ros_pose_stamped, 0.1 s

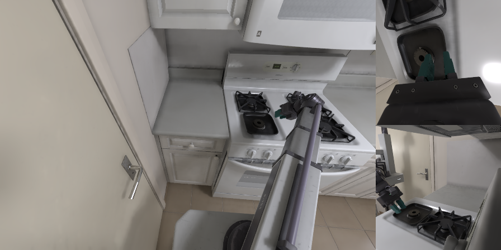R 677 -314 996, 46 24 -86, 0 -96 -27, 23. Camera 34 175 1563, 68 5 -73, 7 -100 0
pose: {position: {x: 0.6771, y: -0.3145, z: 0.9960}, orientation: {x: -0.963, y: 0.032, z: -0.233, w: 0.133}}
gripper: {position: 0.0231}

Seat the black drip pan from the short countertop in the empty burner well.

pose: {position: {x: 0.6770, y: -0.3145, z: 1.0237}, orientation: {x: -0.963, y: 0.032, z: -0.233, w: 0.133}}
